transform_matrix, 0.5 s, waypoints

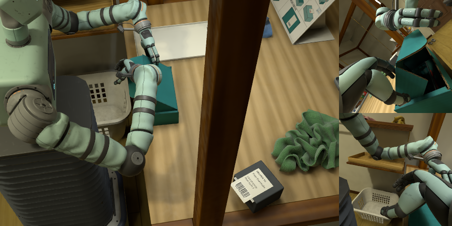R 282 105 957, -61 21 -76, 18 98 12, 49, tips 13 9 104, 18 70 105, 3 70 105. L 419 189 925, 13 -40 -91, -27 87 -42, 50, tips 13 -9 104, 18 -73 105, 4 -70 105. Base. Camera 309 -953 2082, 9 60 -79, 99 -17 -1
right matrix: -0.771 0.182 -0.611 0.282 0.065 0.976 0.208 0.105 0.634 0.120 -0.764 0.957; gripper: 0.049; thumb: 0.013 0.009 0.104; index: 0.018 0.070 0.105; middle: 0.003 0.070 0.105
left matrix: -0.955 -0.267 0.127 0.419 -0.296 0.866 -0.403 0.189 -0.002 -0.422 -0.907 0.925; gripper: 0.050; thumb: 0.013 -0.009 0.104; index: 0.018 -0.073 0.105; middle: 0.004 -0.070 0.105
base: 0.000 0.000 0.000

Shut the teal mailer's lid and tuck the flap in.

right matrix: -0.769 0.178 -0.614 0.281 0.067 0.978 0.199 0.113 0.636 0.112 -0.763 0.955; gripper: 0.048; thumb: 0.013 0.009 0.105
left matrix: -0.954 -0.269 0.130 0.419 -0.299 0.859 -0.415 0.188 0.000 -0.435 -0.901 0.925; gripper: 0.047; thumb: 0.013 -0.008 0.104; index: 0.018 -0.068 0.105
base: 0.001 0.001 0.000
